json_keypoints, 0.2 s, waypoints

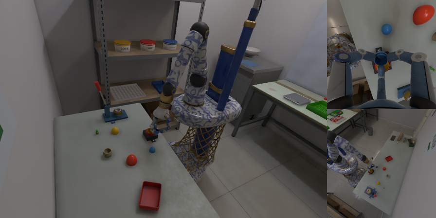R 431 171 860, 27 13 -96, 78 -61 14, 29, tips 0 -24 132, 19 11 133, -19 11 132. Base. Camera 808 829 1527, -43 -71 -56, -88 46 11
{"arm": {"points": [399.4, 155.3, 974.9, 412.0, 185.7, 856.9, 450.3, 155.9, 863.5], "thumb": [0.0, -24.2, 132.4], "index": [19.1, 10.6, 132.7], "middle": [-18.7, 10.6, 132.5]}, "base": [0.0, 0.0, 0.000]}

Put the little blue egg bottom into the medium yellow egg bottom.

{"arm": {"points": [416.2, 130.8, 978.2, 419.6, 148.1, 858.3, 445.7, 126.5, 860.8], "thumb": [0.0, -19.4, 129.7], "index": [12.2, 7.1, 129.2], "middle": [-11.7, 6.9, 128.4]}, "base": [-0.1, 0.0, 0.000]}
